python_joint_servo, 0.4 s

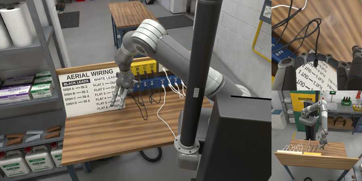R joints -87 50 -42 95 -127 -53 66, 405 497 174, 10 2 -99, -92 38 -9, 0, tips 0 -14 158, 30 115 165, 0 9 161, -30 115 165. Torso joints 882. Base. Camera -557 218 944, 78 18 -59, 20 -98 -4
arm.servo_j([-1.522, 0.881, -0.736, 1.658, -2.216, -0.931, 1.157])
arm.gripper.move(0.000)
arm.move_thumb(0.000, -0.014, 0.158)
arm.move_index(0.030, 0.115, 0.165)
arm.move_middle(0.000, 0.009, 0.161)
arm.move_ring(-0.030, 0.115, 0.165)
torso.move(0.882)
base.move(0.000, 0.000, 0.000)

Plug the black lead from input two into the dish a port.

arm.servo_j([-1.467, 0.930, -0.875, 1.458, -2.169, -1.207, 1.740])
arm.move_thumb(0.000, -0.010, 0.156)
arm.move_index(0.030, 0.115, 0.164)
arm.move_middle(0.000, 0.004, 0.158)
arm.move_ring(-0.030, 0.116, 0.164)
